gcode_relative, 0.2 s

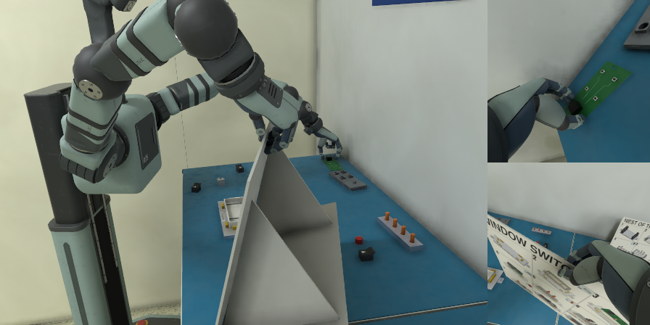R 486 -439 346, -21 54 -82, 97 0 -25, 0, tips 13 33 104, 18 42 105, 3 43 105, -10 42 103. L 658 384 16, 0 0 -100, -98 -18 0, 34, tips 13 -16 104, 20 -62 106, 6 -63 105, -8 -34 55. Base. Camera 518 -1004 517, -12 93 -35, 99 10 -6

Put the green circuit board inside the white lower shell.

T1 G91 G1 X0.0 Y0.0 Z0.0 A0.0 B0.0 C0.0 S0.5
T1 M100 (index) -0.3 1.2 0.3
T1 M100 (middle) -0.5 -1.9 -0.5
T2 G91 G1 X0.0 Y0.0 Z0.0 A0.0 B0.0 C0.0 S29.5
T2 M100 (thumb) 0.0 -2.9 -0.1
T2 M100 (index) 0.0 4.3 0.3
T2 M100 (middle) 0.0 2.8 0.0
